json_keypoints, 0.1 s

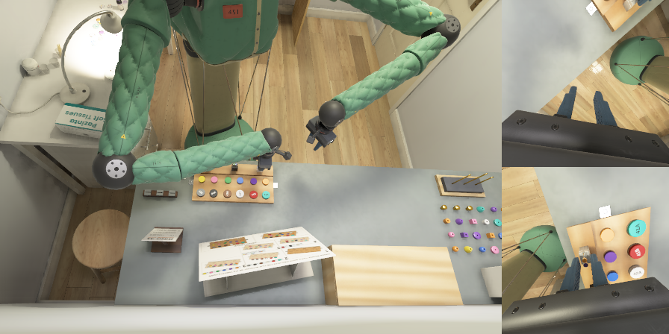R 520 -43 76, 0 0 -100, 91 -41 0, 20. L 548 165 171, 0 0 -100, -98 -18 0, 32. Base. Camera 918 -396 1143, -34 26 -90, 41 91 10
{"right": {"points": [520.2, -42.7, 195.8, 502.0, -34.5, 75.8, 538.3, -51.0, 75.8]}, "left": {"points": [547.5, 164.8, 290.9, 521.8, 160.3, 170.9, 573.4, 169.8, 171.0]}, "base": [0.0, 0.0, 0.000]}

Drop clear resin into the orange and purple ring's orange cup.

{"right": {"points": [518.6, -43.8, 205.0, 500.9, -35.5, 85.0, 537.1, -52.2, 85.1]}, "left": {"points": [547.5, 164.8, 290.9, 521.8, 160.3, 170.9, 573.3, 169.9, 170.9]}}
